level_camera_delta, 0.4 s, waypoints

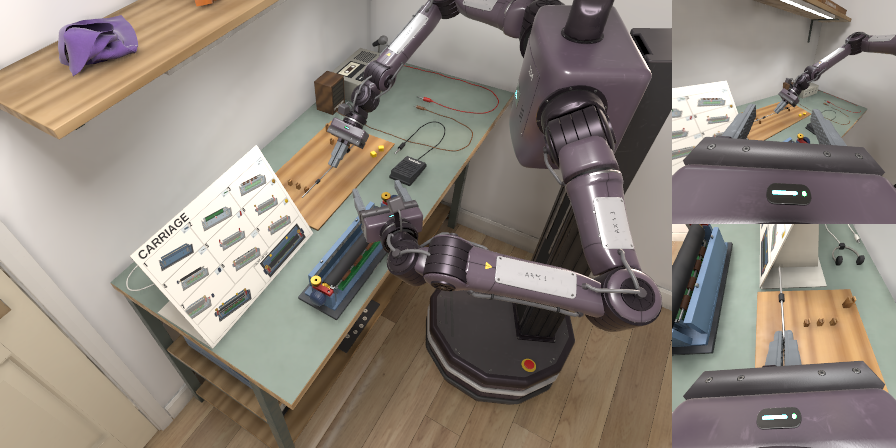R -57 931 1077, -48 64 -60, -82 -9 56, 3. L 49 695 708, -23 9 97, 97 0 23, 80. Base. Camera 1032, -4 75 67, 100 5 0

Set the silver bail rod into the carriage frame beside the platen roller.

R545475351512500518497 L500500500500500500500 B500500500
